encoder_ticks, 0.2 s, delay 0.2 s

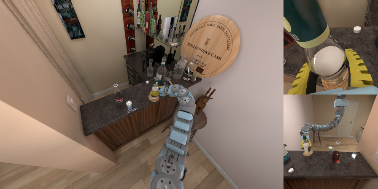R joints 35 19 13 12 70 -30 -68, 744 -408 1153, 78 34 -53, 40 -92 0, 58. Torso joints 491. Base. Head -29 49. Camera 288 -38 1758, 58 -32 -75, -48 -88 0
2451,2269,2198,2183,2842,1709,1271,58,491,0,0,2048,1719,2601

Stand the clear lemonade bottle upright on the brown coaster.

2453,2270,2196,2181,2845,1710,1267,91,491,0,0,2048,1718,2599
